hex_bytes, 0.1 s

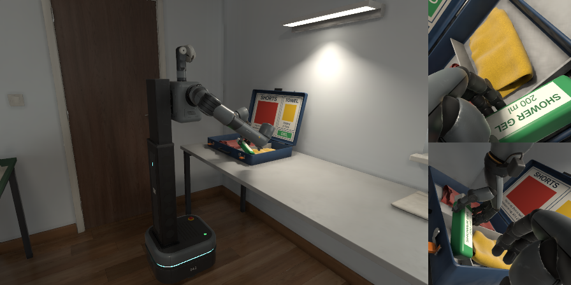R 270 401 1444, 3 90 43, 8 -43 90, 39, tips 17 19 123, 26 75 125, 6 75 124, -15 75 121. L 204 445 1646, -34 94 2, -77 -27 -58, 44, tips 17 -16 124, 26 -77 124, 6 -76 125, -15 -76 121. Base. Camera 561, 0 26 97, 100 0 0

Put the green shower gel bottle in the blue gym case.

80080080080080080096780080080080080080080080080080080080080A7F8821800800800B18800800800800800800800800800800800800800800800
